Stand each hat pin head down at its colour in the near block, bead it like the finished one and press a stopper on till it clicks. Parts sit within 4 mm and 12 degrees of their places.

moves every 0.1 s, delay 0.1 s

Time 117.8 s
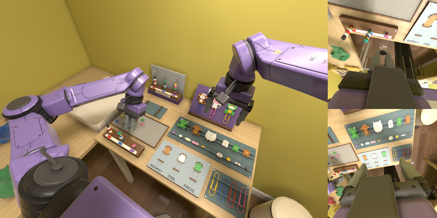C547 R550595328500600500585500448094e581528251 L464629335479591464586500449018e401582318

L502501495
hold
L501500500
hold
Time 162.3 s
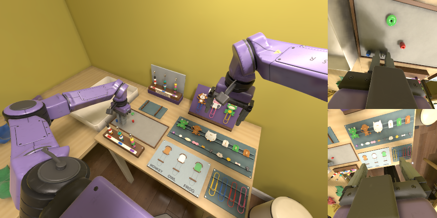C547 R550595328500600500585500448094e581528251 L441663371490598482586500450017e399584316

L500500499500500500482
hold
hold
L500500500
L500493499
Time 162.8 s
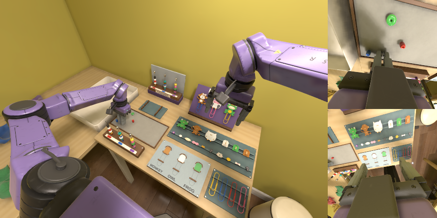C547 R550595328500600500585500448094e581528251 L441663371490598482586500450010e399584316

L499481497
L497465495
L496451492
L496443489
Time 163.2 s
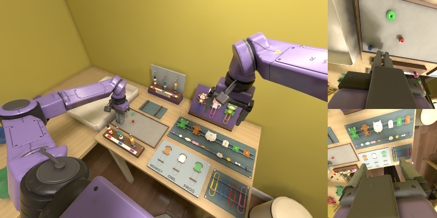C547 R550595328500600500585500448094e581528251 L441655369490598482586500449010e398582315

L495440487
L492444481
L488452473e482480474
L485465468e482477470
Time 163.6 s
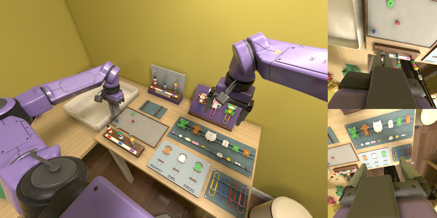C547 R550595328500600500585500448094e581528251 L438635364490598483586500449010e393576309

L486480468
L490492476
hold
hold
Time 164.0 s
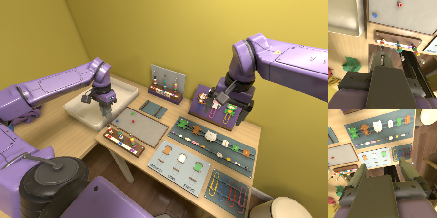C547 R550595328500600500585500448094e581528251 L434628355490598483586500450010e387569300

L500501500
hold
hold
hold
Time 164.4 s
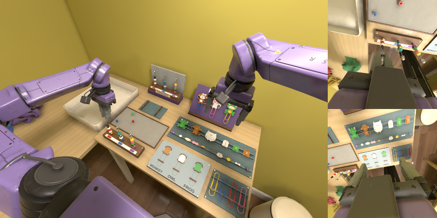C547 R550595328500600500585500448094e581528251 L434628354490598482586500450010e387568299

L498500496
L496500493
L495500491
L496501492
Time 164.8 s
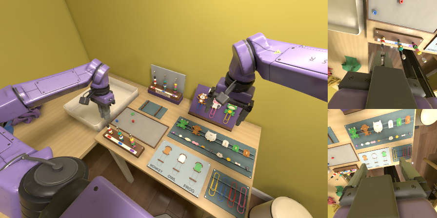C547 R550595328500600500585500448094e581528251 L433628352489598482586500450010e386568298

L497503495
L499505498
L500508500
L501510501
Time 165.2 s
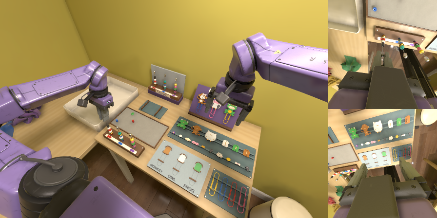C547 R550595328500600500585500448094e581528251 L432629351490598482586500450010e385567296

L500511500
L500510500
L500510499
L500513500
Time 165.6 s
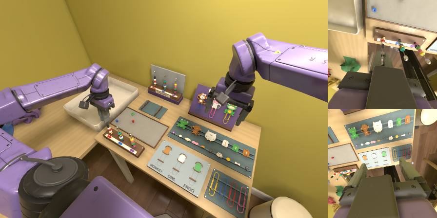C547 R550595328500600500585500448094e581528251 L432632352490598482586500450010e385568297

L499514501
hold
L498512501
L498511501
L498507501
L498503501
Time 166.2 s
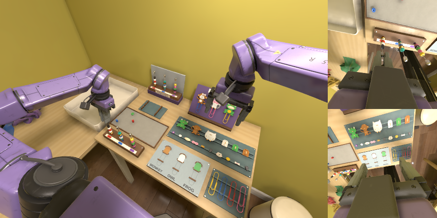C547 R550595328500600500585500448094e580528252 L432633352489598482586500450010e385568298

L498498501
L498495500
L499494500
hold
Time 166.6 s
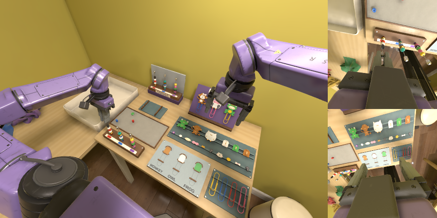C547 R550595328500600500585500448094e581528250 L432632351490598482586500450010e386568296

hold
hold
hold
L500504500
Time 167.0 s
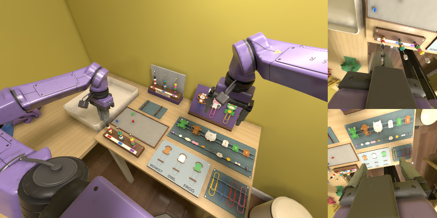C547 R550595328500600500585500448094e581528251 L432631351490598482586500450010e385568296

L500506499
hold
L500502500500500500510
L500501500500500500507
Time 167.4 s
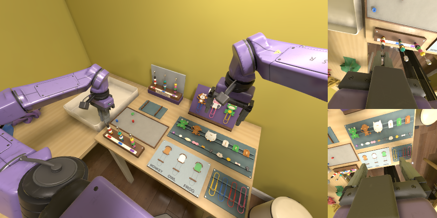C547 R550595328500600500585500448094e581528251 L432632351490598482586500450010e386568296

hold
hold
L501499501
L505496509
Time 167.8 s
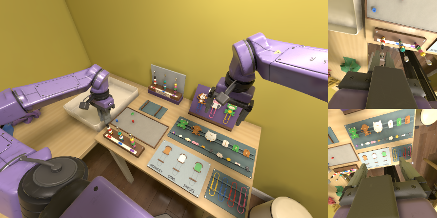C547 R550595328500600500585500448094e581528251 L432633351490598482586500450017e386568296

L511492518
L516484527
L519476532500500500540
L520468534500500500540
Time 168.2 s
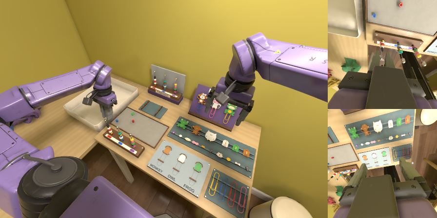C547 R550595328500600500585500448094e581528251 L435630356490598482586500450017e388571301

L520466532500500500531
L517471525
L512479518
L506488510
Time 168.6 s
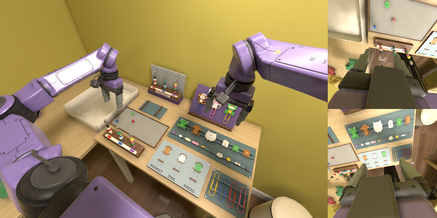C547 R550595328500600500585500448094e581528251 L442619368490598482586499450069e395576313

hold
hold
hold
hold
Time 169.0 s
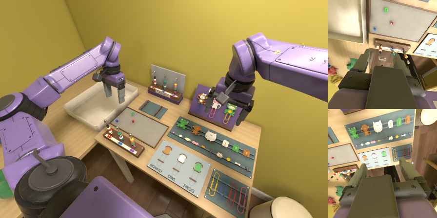C547 R550595328500600500585500448094e581528251 L443616370490598482586500449069e398577315

hold
hold
hold
hold
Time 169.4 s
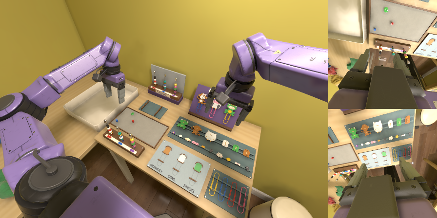C547 R550595328500600500585500448094e581528251 L443616370490598482586500450069e398577315

hold
hold
hold
hold
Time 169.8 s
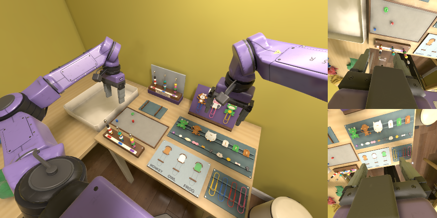C547 R550595328500600500585500448094e581528251 L443616370490598482586500450069e398577315

done
